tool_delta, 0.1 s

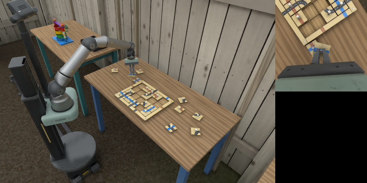R -48 940 1377, 6 94 -33, -98 -1 -20, 10. Base. Camera 1809, 0 64 77, 100 0 0

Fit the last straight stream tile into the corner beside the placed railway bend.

R553469519506500485490 B500500500
